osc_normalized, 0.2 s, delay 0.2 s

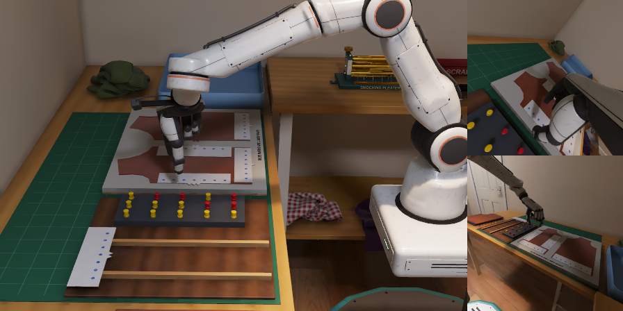R 681 -50 92, -3 -3 -100, 28 -96 2, 43, tips 21 22 177, 21 111 178, 9 62 105, -14 57 93, -30 56 84. Base. Camera 547 1293 785, -1 -89 -46, -100 0 1

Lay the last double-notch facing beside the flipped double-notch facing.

[0.078, 0.148, -0.001, 0.005, -0.007, 0.224, 0.37, 0.000, 0.000, 0.000, 0.000, 0.000, 0.000, 0.000, 0.000, 0.000, 0.000, 0.000, 0.000, 0.000, 0.000, 0.000, 0.000, 0.000, 0.000]
